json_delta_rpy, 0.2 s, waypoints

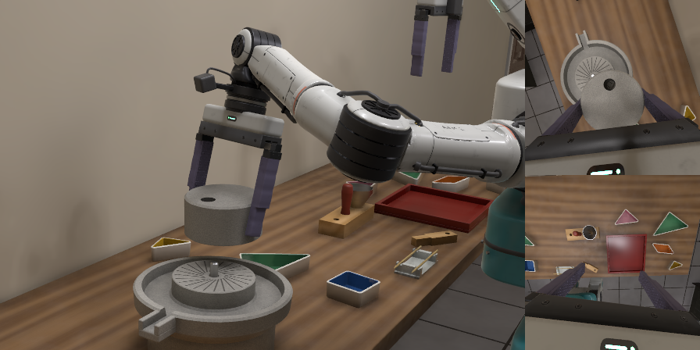R 382 -317 351, 0 0 -100, -20 -98 0, 128. L 458 422 178, 4 24 -97, 98 -21 -1, 120. Base. Camera -129 1367 553, 47 -84 -26, -87 -50 5

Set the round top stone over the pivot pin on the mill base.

{"right": {"position": {"x": -1.3, "y": -1.2, "z": -0.3}, "rotation": {"roll": 0.0, "pitch": -0.1, "yaw": 0.0}}, "left": {"position": {"x": -20.9, "y": 47.8, "z": -1.3}, "rotation": {"roll": 0.5, "pitch": 0.0, "yaw": 8.7}, "grip": 0.87}}
